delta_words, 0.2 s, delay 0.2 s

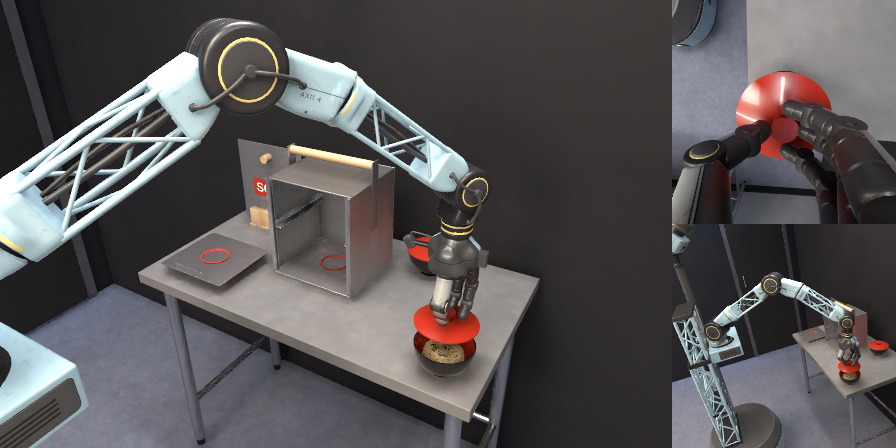R 213 662 878, -1 100 0, 51 1 86, 31, tips 0 -27 175, 30 6 176, 0 27 178, -30 5 176. Base. Camera 1561, -1 46 89, 100 2 0

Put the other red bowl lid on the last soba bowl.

R left 1 down 3 away 1 tipaway 0 close 15t500506499i500500500m500491498r500500500 B500500500
